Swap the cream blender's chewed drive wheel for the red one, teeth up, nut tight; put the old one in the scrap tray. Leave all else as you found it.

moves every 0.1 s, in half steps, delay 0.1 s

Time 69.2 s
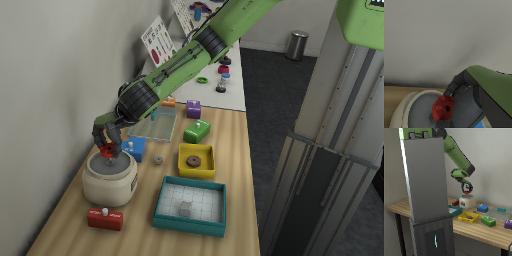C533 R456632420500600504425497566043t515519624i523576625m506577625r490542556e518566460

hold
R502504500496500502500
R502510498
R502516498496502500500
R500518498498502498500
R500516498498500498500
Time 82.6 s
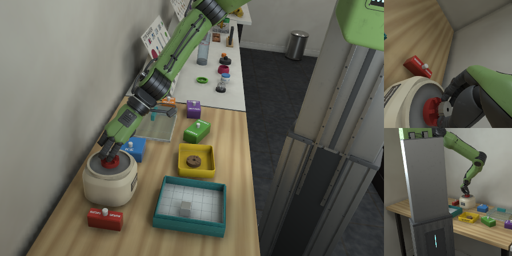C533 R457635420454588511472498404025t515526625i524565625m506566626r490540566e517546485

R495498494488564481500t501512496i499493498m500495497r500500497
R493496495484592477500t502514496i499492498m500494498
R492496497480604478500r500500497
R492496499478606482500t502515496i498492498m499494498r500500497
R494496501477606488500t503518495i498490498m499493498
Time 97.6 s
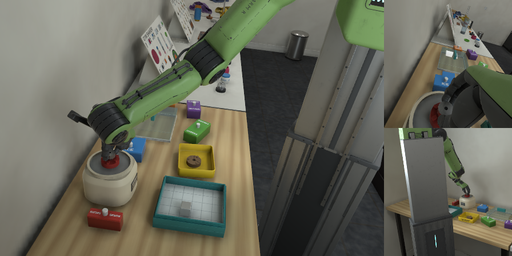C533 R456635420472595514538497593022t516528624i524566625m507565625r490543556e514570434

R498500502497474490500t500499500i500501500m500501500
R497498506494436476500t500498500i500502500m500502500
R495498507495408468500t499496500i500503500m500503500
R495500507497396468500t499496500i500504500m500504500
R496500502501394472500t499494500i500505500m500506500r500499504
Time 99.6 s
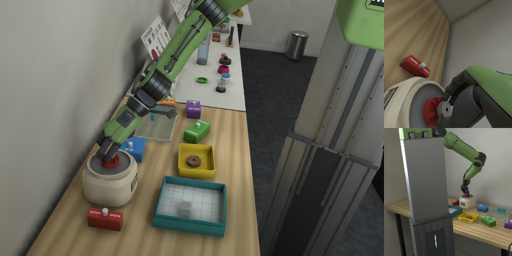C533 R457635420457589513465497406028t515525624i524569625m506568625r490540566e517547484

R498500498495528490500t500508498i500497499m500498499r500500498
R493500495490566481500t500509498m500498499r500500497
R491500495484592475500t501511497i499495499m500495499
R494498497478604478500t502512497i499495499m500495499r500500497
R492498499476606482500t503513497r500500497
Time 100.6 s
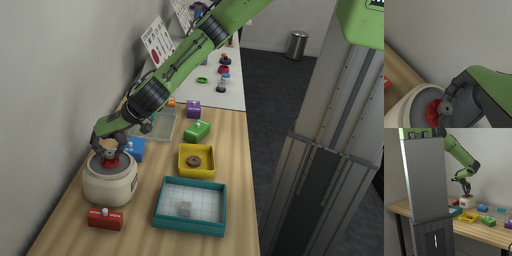C533 R456635420499599512400498509021t514529624i524565625m506565624r490541559e520561471

R498498502483606510500t504519494i498491497m499492497r500501498
R500500502485608513500t504517495i498492498m499493498
R502500502488608517500t504516496i499493498m500494498
R504500500492608523500t503515496r500501499
R504500498496608526500
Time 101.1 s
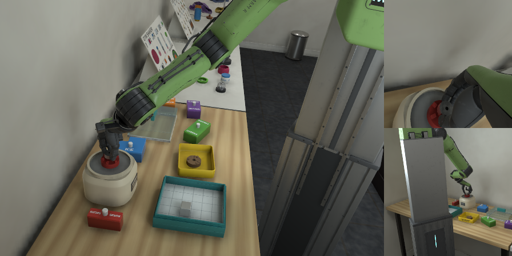C533 R456635420494600498451499587021t515529624i523565625m506564624r490542557e519569454

R504500498501606530500t503513496m500495498
R504500496505602534500t503512497i499494499m500496499
R504500496507580530500
R502498496506552520500t502509498i499496499m500497500
R500498500500512504500t500503499i499498499m500499499
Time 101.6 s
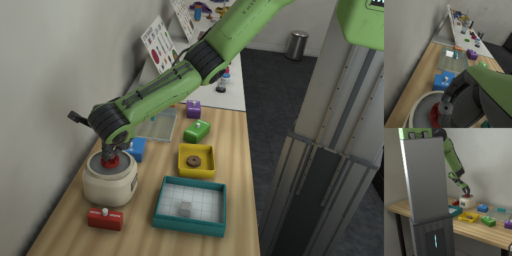C533 R456635420472595514538497593022t516529624i524566626m506565624r490543556e514570434

R498498504497472490500t500499500i500500499m500500499
R497498506494434476500t500497500i500501500m500501500
R497498506495408468500t500497500i500503500m500503500
R496498504497396468500t499496500i500504500m500504500
R496500502501394472500t499494500i500506500m500507500r500498504
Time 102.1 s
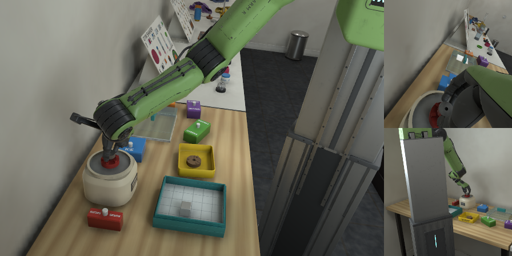C533 R456635420480598504506497600027t516526624i524567625m506567624r490543556e516571442

R496500500506394477500m500505501r500497506
R496500498510394481500t500497500r500497507
R498500498515396485500r500499505
R500500496517394488500r500500504
R502500496519394492500
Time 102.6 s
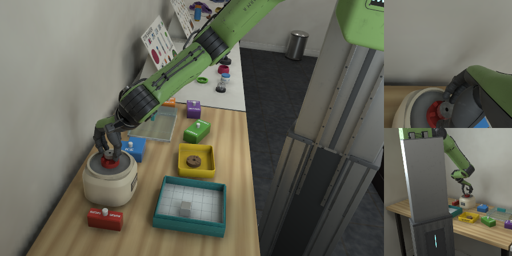C533 R456635421500600502421499561038t515520624i524573625m506573625r490540564e519566461

R504500496520396498500
R504502496522396502500
R506502495523396506500
R506502497523394510500
R506502499521394514500t500504500i500496500m500496500
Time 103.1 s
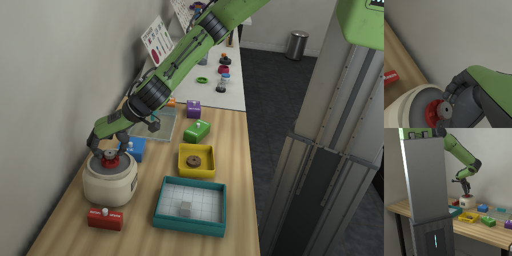C533 R456635420491598520405497469038t515520624i524573625m506573625r490540566e519557476

R508502501522394520500t500505500i500495500m500495500
R508502501518400524500t500505500i500495500
R508500501512420521500t500504500i500495500m500495500
R506498503508446517500t500504500i500498500m500496500
R502500502503474510500t500501500m500499500
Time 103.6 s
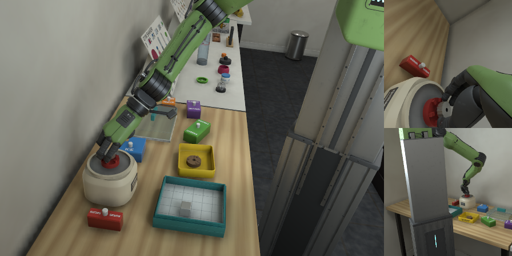C533 R457635420457589513465497406028t515525624i524568626m506568625r490540566e517547484

Rt500508498i499495499m500498499r500500499
R500500500500500500500t501516495i498491497m500495497r500500497
Rt502522493i498488496m500492496
Ri498487496r500500497
Rt501521493i498485496m499492498r500500497
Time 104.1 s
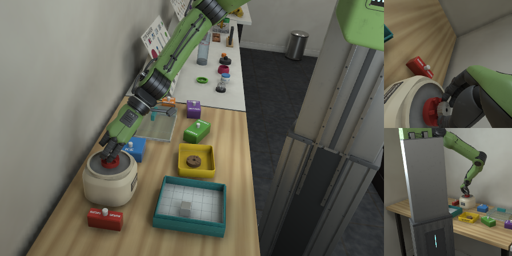C533 R457635420452587509477497403024t516528624i524569626m506564624r490540563e517546485

R500498498500510496500m499493498
R498498498497526490500r500500497
R496500496492554483500r500501497
R494500497486584477500t501519494i499487496m501496499
R492500497482600478500t501521493i498487496m500495499r500501498
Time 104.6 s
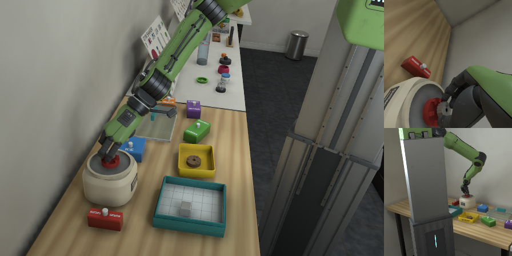C533 R457635420461591515458497409023t515528624i524568625m505563623r490541559e517548484

R492502499478606480500t502522493i499491497r500501498
R494502501476606484500t502521493i499493498m500494498
R494502503477606490500r500501499
R494500503477606494500
R496500502478608498500t503519494r500501499
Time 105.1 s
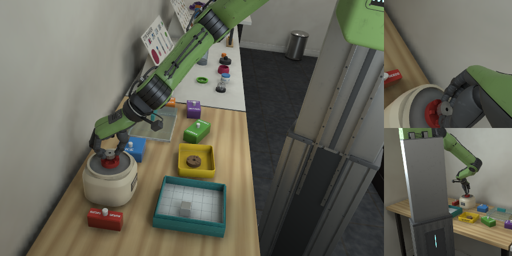C533 R456635420494598517402497481021t514529624i524564624m506564624r490542556e520558475

R498500502480608502500
R500500504482606506500
R500500504483608512500
R502500502485608515500t503517495i498493498
R504500502490608519500
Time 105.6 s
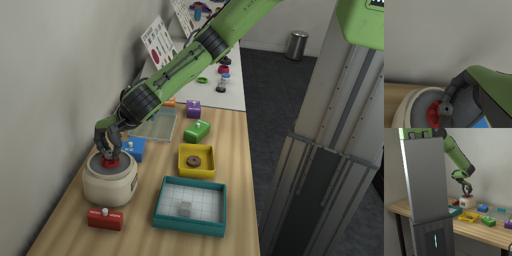C533 R456635420498600500429499571021t514529624i524564625m506564624r490543555e519567459

R504502500494606523500
R506502497499606528500
R506500495503604532500t503515496i499494499m500494499
R506500495505590532500t504518495i499492498m500493498
R504500496506564526500
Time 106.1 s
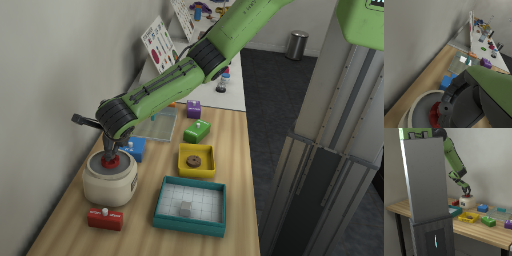C533 R456635420476597508519497598021t515529624i524565625m506565624r490543555e515571438

R502500498503526510500t501508498i499496499m500496499
R500500502497488494500t499499500i499500500m500499500
R499498506494448482500t499498500i499501500m500501500
R497498506493418472500t499497500i500502500m500503500
R495498507495400468500t499497500i500504500m500505500
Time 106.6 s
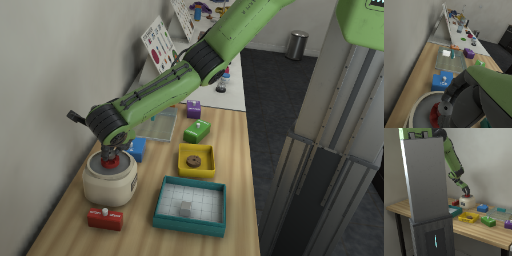C533 R457635420474596511530497595024t515527624i524567626m506565624r490543555e515571436

R494498505501394470500t500494500i500506500m500507500r500499503
R494498501506394475500m500505501r500499505
R496500498508394479500r500499505
R498500496512394483500r500499505
R500500496515394487500m500501500r500499505
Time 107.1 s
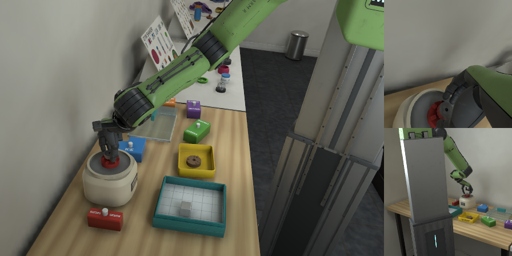C533 R456635421496600499440498580037t515521624i524573626m506573625r490542560e519568457

R500500496517394490500r500499505
R502502496520394496500r500499503
R504502496522394500500
R506502497522394504500
R506500497523396508500
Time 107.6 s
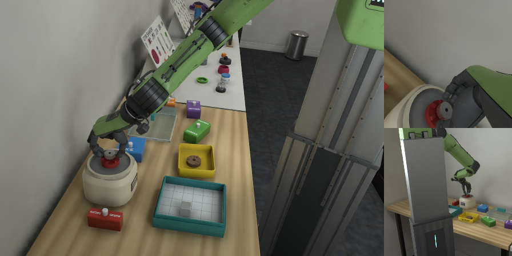C533 R456635420497599515400497495038t515520624i524573626m506574625r490540566e520560473

R506502497523396512500i500498500m500499500
R508502499522394518500t500504500i500494500m500495500
R508502501520396522500
R508500503516412523500t500504500i500494500m500495500
R506500503510436519500t500503500m500495500
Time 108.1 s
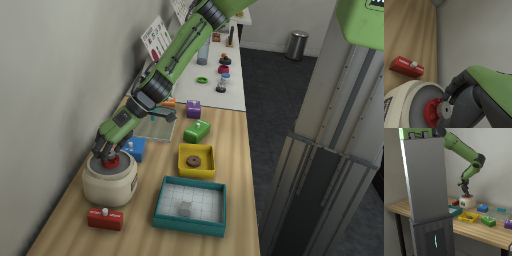C533 R456635420465592518448497415031t515523624i524568626m506570625r490540566e518549483

R502500502503474508500t500503500i500499499
R498500500498512496500t500503500i500499499
R496500498492552483500i499495499
R494500497486584477500t501510497i499491498m500496498r500500498
R492500497480600476500t502518495i498487497m500492497r500500497
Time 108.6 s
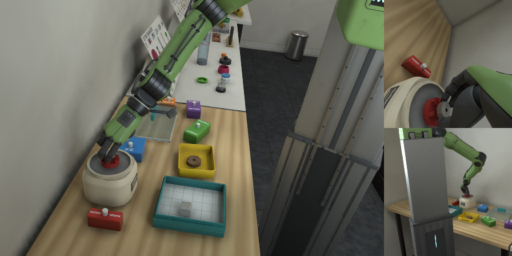C533 R456635420460590516458497409026t515526624i524568626m506565625r490540566e517548484

R492500499478604480500t503521493i498486496m500491496
R494500499477606486500t502514497i499491498m500494498r500500497
R494498501477606490500t503516496i499491498m500493498r500500497
R496498502477606494500t503518495i499490497m500492497
R496500502478606498500t504520494i498489497m500491497r500500497
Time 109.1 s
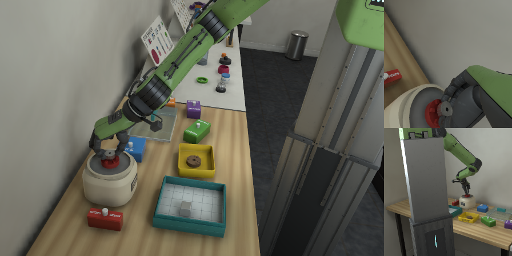C533 R456635420494598517402497482021t514528624i524564625m506564624r490540561e520558475

R498500504480606502500t503517495i498490497m500492497
R500500504481606508500t503515496r500501497
R502500502483606512500t503514496i498491497m500494498
R502500502487606515500t502513497i498492498r500501498
R504500500490606519500t502512497r500501499
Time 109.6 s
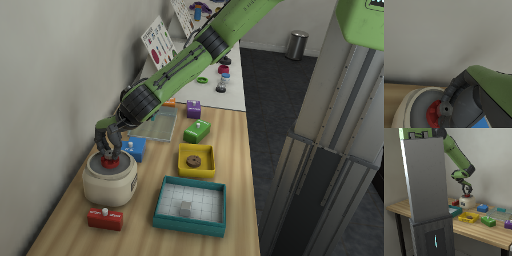C533 R456635421498600500430499571021t515528624i524564625m506564624r490541557e519567459

R504500498494606525500i499492498m499495499
R504500496499606528500r499501499
R506500495503606532500t502511497
R503500494507590531500i499493498m500495499r500501499
R503498494506564526500t501509498m500496499
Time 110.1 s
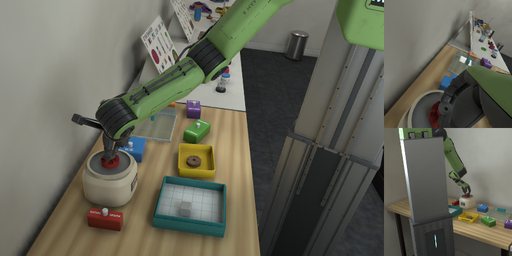C533 R456635420476597508519497598021t515528624i524564626m506564624r489543556e515571438

R502498498503526512500t500504499i499497499m500498500
R500498500498490496500t500499500i499500500m500500499r500499500
R498498504494454482500t500498500i500501500m500502500
R497498506494424474500t500497500i500502500m500503500
R495498507495408470500t500496500i500503499m500504500
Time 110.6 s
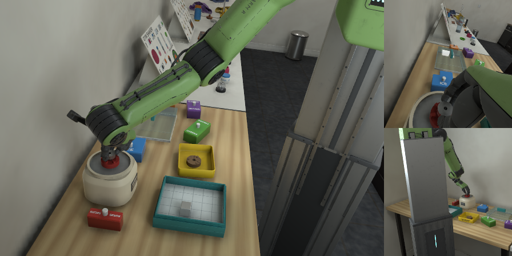C533 R457635420473596512532497595024t515527624i524566626m505565624r490542555e515571435

R494498505499402472500t500494500i500508499m500507500r500499503
R494498503504402476500t500496500r500499505
R496500498506402479500t500500501i499501500m501501501r500498508
R498502496510404483500t500505500i499496500m501497501r500499508
R498502496513404485500
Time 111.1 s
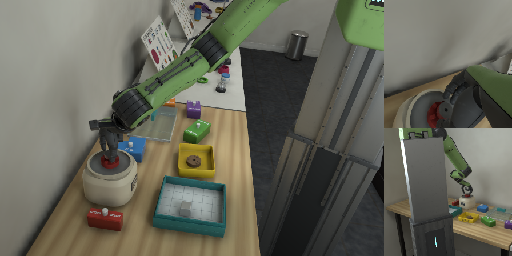C533 R456635421494600498448498585037t515521624i524573625m506572625r490541560e519569455

R500502496511418491500t500506500i500495500m500495500
R500502498510442495500i500496500m500495500
R502502500506466497500t500499500i500501500m500499500
Rt500505499i500499500m500498499r500500499
Rt501513496i499496498m500495497r500500497
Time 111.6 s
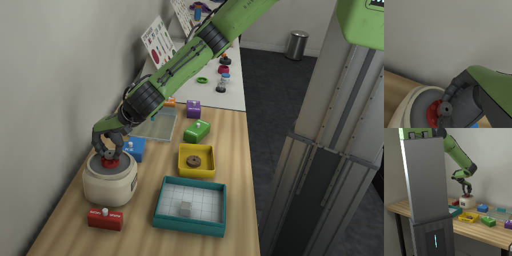C533 R456635420501600507407499537025t515526625i524567625m506566625r490540566e520564466

Ri499493499m500494498
Rt501510498i500496499r500500497
R500500500498510500500t501512497i500495499m499494498r500500497
R498500500496526502500t501514496i499494498m499493497
R500500502490554505500m500493498r500500497
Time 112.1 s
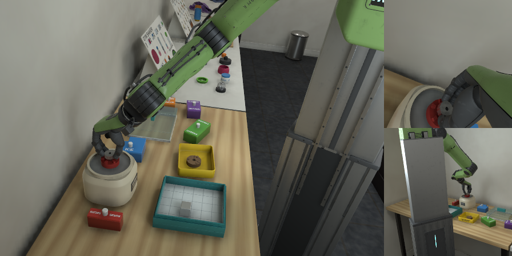C533 R456636420501600506408499539022t515528624i524565625m506565625r490540562e520564466

R500500502489580509500t501515496i499494499m500493498r500501497
R502498502487596513500
R502500502490602517500t502515496r500501498
R504500500494588517500t502517495i499493498m500492497r500501498
R504500500497562514500t502515496
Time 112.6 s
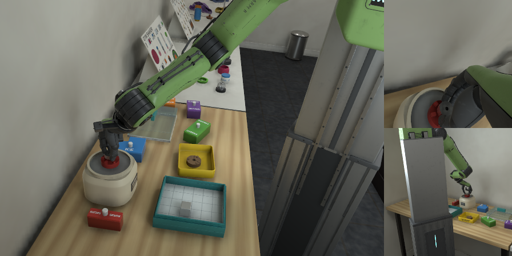C533 R456636420492600498456499590021t515529624i524565625m506565625r490541558e519569453

R502500500499526506500t501507498i499497499m500496499r500500499
R500498502502490498500t500499500i500499500m499500500r500499501
R498498502503456490500t500498500i500501500m500501500
R496496500505430486500t500497500i500503500m500503500
R496498500507416485500t499497500i500504500m500504500
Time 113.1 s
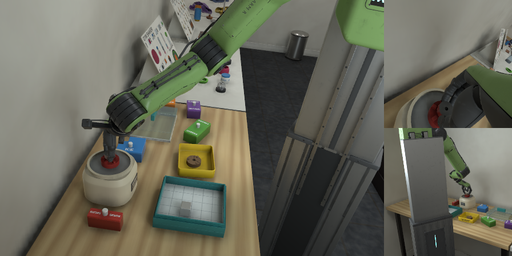C533 R456635421490599499468498595024t515527624i524566625m506566625r490541557e518570450

R498500498509410485500t500494500i500506500m500506500r500500503
R500500496513410489500i500505500r500499505
R500500496515410491500r500499506
R502500496516412495500r500500505
R502500496516412499500t500501500i500499500r500500504
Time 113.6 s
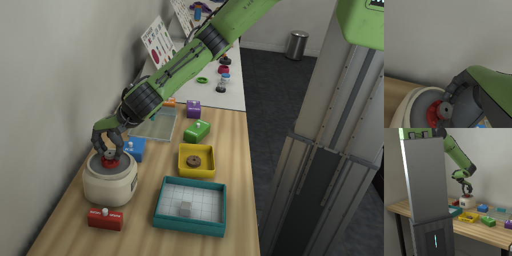C533 R456635420501600506410499543037t515521624i524573625m506573625r490540562e520565465

R504502496518410500500t500505500i500495500m500496500
R504502498518412502500
R504502498516426505500t500504500i500495500m500496500
R504502498513446505500t500503500i500495500m500496500
R504502500506468503500t500503500m500496500
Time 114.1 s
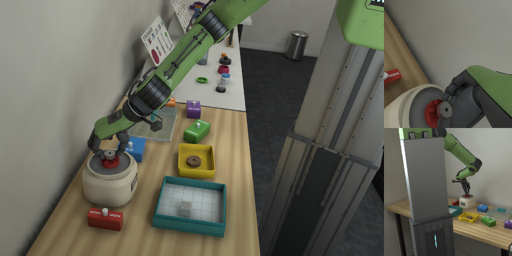C533 R456635420490598520406497467029t515525624i524568625m506569625r490540566e519557476

R502500500t500501500i499500500m500499500
Rt500506499i499498499m500499499r500500499
Rt501513497i499494498m500496498r500500497
Rt501519494i499491497m500492497
R498500500498510498500t502525491i499488496m500489496r500500497
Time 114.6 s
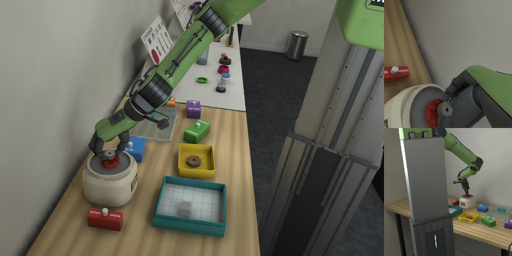C533 R456635420486597521411497454023t515527624i523565625m506566624r490540565e519555478

R498500500496524496500t502526490i499487496m499489495r500500497
R496500500492536497500t502527489i498486495m499488495
R496500500490546497500t503527489r500500497
R496498500490552497500t505529488i497485495m500486495r500501497
R496498502490554497500t506529489
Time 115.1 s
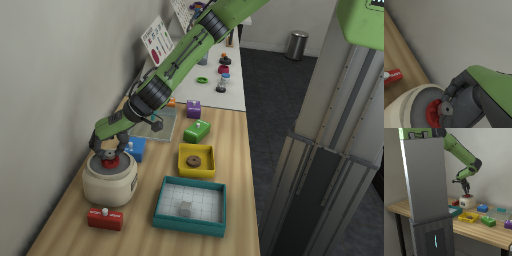C533 R456636420493598518403497476020t513529623i524563624m506565624r490540561e520558475

R496498502488552499500i498486496r500501497
R498500504488552499500t509530488r500501498
R498500504490554501500
R500500504492554501500
R500500504492554503500t513530488r500501499
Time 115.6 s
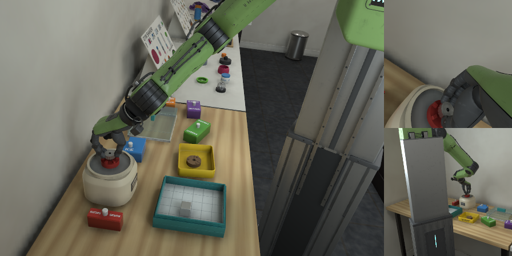C533 R456636420500600509403498523019t509529623i525561625m506565624r490542557e520563468

R500500504492554503500
R500500504492554505500
R502500504492554505500t516531488
R502500504493554507500
R502498498493554509500t518531488i496486495
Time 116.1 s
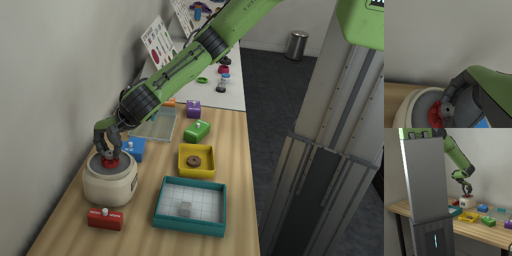C533 R456636421499600501425499566018t508530623i525562625m506564624r490543556e519567460

R500498498495548509500i496484494
R497500494497542506500t519530487i496482493m499490495
R493500493497530506500t519528488m500494497
Rt519526489i496482493m500496498
hold
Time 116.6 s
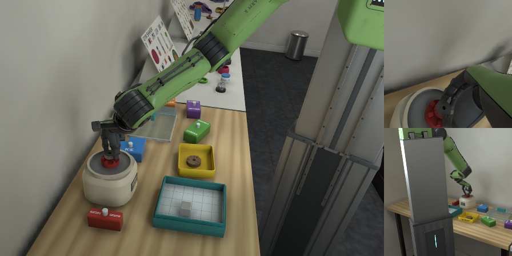C533 R457636421493600499456498590015t509532623i525564626m505560623r490543556e519569453

Rt519526489
Rt516526489i496482493m500495498
Rt509513496i498491497m500497499
R491498493t499500500i501500500m501500500
Rt499499500i501501500m500501500
Rt500498500i500503500m500503500
R493494495t501497500i500504500m500503500
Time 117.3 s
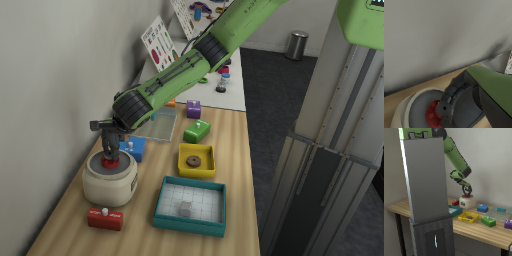C533 R457636421493600499458498591020t509529624i525566626m506562623r490543556e519569452

R496484496500498502500t503491500i500508500m500510501r500499503
R498474496502498502500t505481500i500515500m500521501r500498506
R500466498504498502500t505476500i499521499m500530500r500498508
R510460499504490502500t503483501i499516500m500518501
R524456502504476502500r500500504
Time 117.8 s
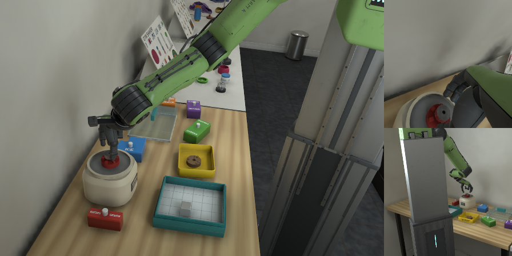C533 R456631420491600500457496590057t514511624i524582626m506584625r490541561e517568453

R541460504504466500500i500502500
R549464506504462498500r500500502
R557470505504460496500
R556472503504462496500
R558476503501462494500
